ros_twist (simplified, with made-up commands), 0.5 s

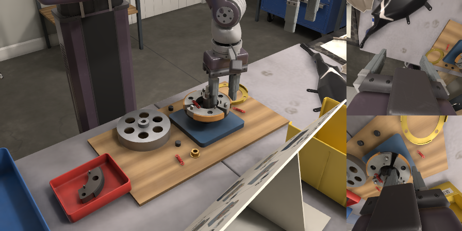R 449 97 84, 1 0 -100, 27 96 1, 41. L 403 400 192, 1 1 -100, 18 -98 -1, 94. Base. Camera 1022 -412 596, -68 42 -60, 54 84 -2

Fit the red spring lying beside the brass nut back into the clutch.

right_twist: {linear: {x: 0.011, y: -0.022, z: 0.136}, angular: {x: -0.01, y: 0.01, z: -0.39}}
right_gripper: {position: 0.014}
left_twist: {linear: {x: 0.000, y: 0.000, z: 0.000}, angular: {x: 0.00, y: 0.00, z: 0.00}}
left_gripper: {position: 0.094}
cmd_vel: {linear: {x: 0.000, y: 0.000}, angular: {z: 0.000}}
